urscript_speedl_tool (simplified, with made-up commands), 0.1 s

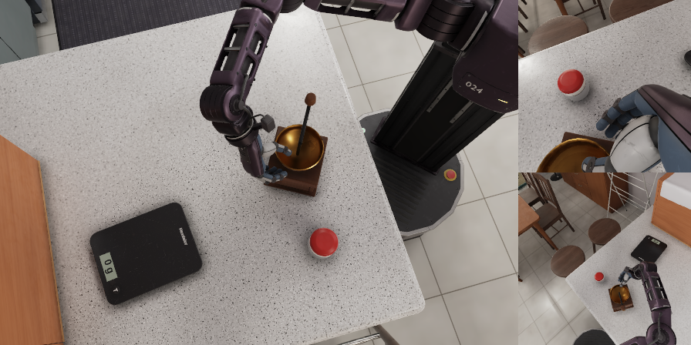R 46 891 294, 74 65 16, -27 51 -82, 31, tips 12 18 105, 18 61 105, 3 61 105, -10 62 102, -23 64 92. Camera 1054, 0 96 29, 100 0 0

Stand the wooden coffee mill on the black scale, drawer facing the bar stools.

speedl(in_tool([-0.033, 0.033, 0.092, 0.00, 0.00, 0.00]), a=5)
rq_move(158)
set_thumb([0.000, 0.000, 0.000])
set_index([0.000, 0.000, 0.000])
set_middle([0.000, 0.000, 0.000])
set_ring([0.000, 0.000, 0.000])
set_little([0.000, 0.000, 0.000])
